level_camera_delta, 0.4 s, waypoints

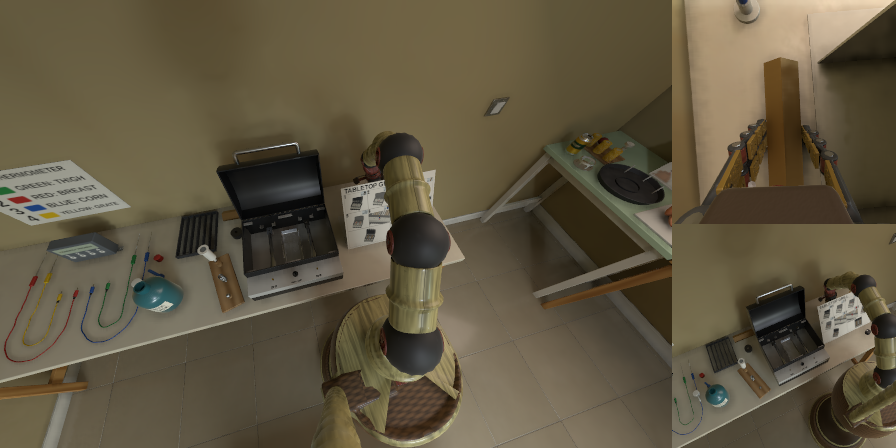R 210 926 748, 22 97 4, 21 -1 -98, 55. Base. Camera 953, 0 85 53, 100 0 0

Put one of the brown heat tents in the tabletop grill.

R500469500501500501490 B499500500
